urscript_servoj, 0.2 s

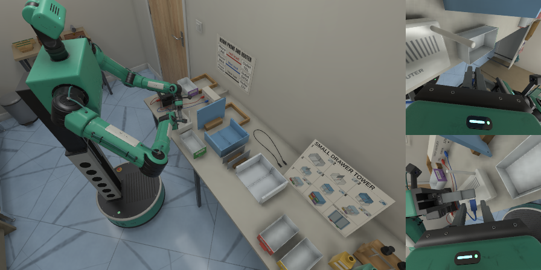R joints 61 36 -101 108 -142 31 100, 511 3 148, 30 62 -72, -1 -76 -65, 34. L joints 25 23 -41 91 -107 67 36, 542 15 139, -1 -76 -65, 7 -65 75, 7. Torso joints 877. Base. Camera 470 -987 1190, 13 62 -77, 97 -23 -2
servoj([1.0707, 0.6217, -1.7602, 1.8791, -2.4800, 0.5486, 1.7372]) # right
rq_move(175) # right
servoj([0.4369, 0.3968, -0.7184, 1.5933, -1.8590, 1.1659, 0.6197]) # left
rq_move(239) # left
set_torso([0.877])
set_base([0.000, 0.000, 0.0000])

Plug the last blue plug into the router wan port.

servoj([1.0616, 0.6131, -1.7557, 1.8710, -2.4870, 0.5503, 1.7385]) # right
rq_move(255) # left
set_base([0.000, 0.000, 0.0001])
